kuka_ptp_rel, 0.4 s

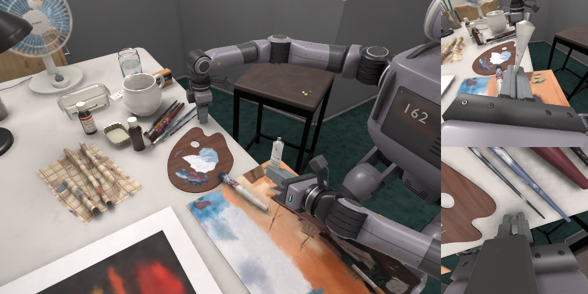R joints 84 63 -77 62 -96 95 -168, 491 -531 14, 1 1 -100, -23 -97 -1, 15. L joints 75 12 -76 75 -53 35 -73, 505 -144 106, 3 -97 -25, -96 4 -29, 6. Torso joints 166. Camera 871 218 663, -38 -62 -69, -85 53 -2

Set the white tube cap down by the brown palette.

R: PTP_REL {A1 -0.48, A2 0.21, A3 -0.05, A4 0.22, A5 0.03, A6 -0.63, A7 0.03}
R: GRIP(30.2)
L: PTP_REL {A1 0.05, A2 -0.11, A3 -0.03, A4 -0.14, A5 -0.01, A6 0.03, A7 0.03}
L: GRIP(5.0)
